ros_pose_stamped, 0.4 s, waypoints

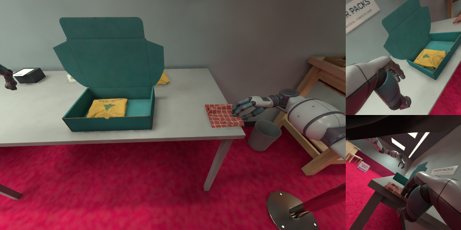R 753 -411 -1, 2 67 -75, 3 75 67, 38, tips 21 29 153, 30 87 155, 6 88 154. L 709 574 238, 1 1 -100, -90 43 -1, 59, tips 21 -18 153, 30 -98 155, 6 -98 155. Base. Head -5 42. Camera 247 -7 492, 74 -7 -67, -9 -100 0
right_pose: {position: {x: 0.7534, y: -0.4107, z: -0.0010}, orientation: {x: 0.017, y: 0.934, z: 0.356, w: 0.004}}
right_gripper: {position: 0.0377}
right_thumb: {thumb_x: 0.0212, thumb_y: 0.0292, thumb_z: 0.1530}
right_index: {index_x: 0.0295, index_y: 0.0872, index_z: 0.1547}
right_middle: {middle_x: 0.0057, middle_y: 0.0876, middle_z: 0.1543}
left_pose: {position: {x: 0.7090, y: 0.5736, z: 0.2384}, orientation: {x: -0.536, y: 0.844, z: 0.000, w: 0.006}}
left_gripper: {position: 0.0593}
left_thumb: {thumb_x: 0.0209, thumb_y: -0.0181, thumb_z: 0.1531}
left_index: {index_x: 0.0300, index_y: -0.0977, index_z: 0.1546}
left_middle: {middle_x: 0.0059, middle_y: -0.0980, middle_z: 0.1547}
base: {forward: 0.0000, left: 0.0000, turn_left: 0.000}
head: {pan: -0.089, tilt: 0.734}

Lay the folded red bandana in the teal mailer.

right_pose: {position: {x: 0.7551, y: -0.4080, z: 0.0009}, orientation: {x: 0.020, y: 0.934, z: 0.357, w: 0.009}}
right_gripper: {position: 0.0288}
right_thumb: {thumb_x: 0.0214, thumb_y: 0.0337, thumb_z: 0.1529}
right_index: {index_x: 0.0296, index_y: 0.0814, index_z: 0.1545}
right_middle: {middle_x: 0.0057, middle_y: 0.0827, middle_z: 0.1542}
left_pose: {position: {x: 0.7091, y: 0.5735, z: 0.2386}, orientation: {x: -0.536, y: 0.844, z: 0.000, w: 0.006}}
left_gripper: {position: 0.0588}
left_thumb: {thumb_x: 0.0210, thumb_y: -0.0179, thumb_z: 0.1531}
left_index: {index_x: 0.0299, index_y: -0.0983, index_z: 0.1546}
left_middle: {middle_x: 0.0060, middle_y: -0.0984, middle_z: 0.1547}
base: {forward: 0.0000, left: 0.0001, turn_left: 0.000}
head: {pan: -0.090, tilt: 0.732}
